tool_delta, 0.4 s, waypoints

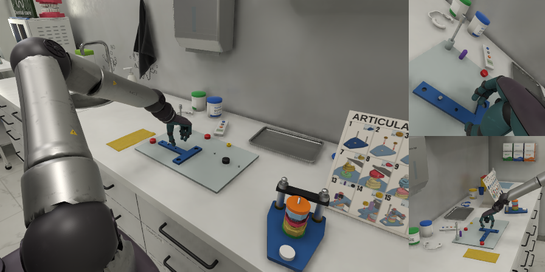R -105 482 855, 1 100 1, 63 -2 78, 40, tips 15 19 124, 24 74 125, 6 74 125, -10 40 66, -21 39 59. Base. Camera 549, 0 48 88, 100 1 0

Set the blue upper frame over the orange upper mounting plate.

R500500542500500500499t500500500i500500500m500500500r500500499l500500500 B500500500
